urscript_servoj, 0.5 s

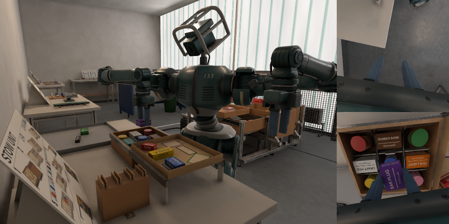R joints 102 52 -90 132 -78 93 100, 324 -171 928, 0 -1 -100, 35 94 -1, 40. L joints 117 73 -101 107 -78 102 -84, 401 371 984, 0 0 -100, -88 48 0, 40. Torso joints 303. Base. Camera 1072 376 1169, -85 -48 -21, -49 87 -1
servoj([1.7803, 0.9097, -1.5713, 2.2968, -1.3629, 1.6146, 1.7480]) # right
rq_move(161) # right
servoj([2.0500, 1.2772, -1.7671, 1.8648, -1.3596, 1.7810, -1.4742]) # left
rq_move(162) # left
set_torso([0.303])
set_base([0.000, 0.000, 0.0000])

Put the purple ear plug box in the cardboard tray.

servoj([1.7631, 0.3795, -1.5896, 1.9494, -1.3787, 1.5508, 2.0420]) # right
rq_move(175) # right
servoj([2.0499, 1.2772, -1.7670, 1.8648, -1.3587, 1.7806, -1.4740]) # left
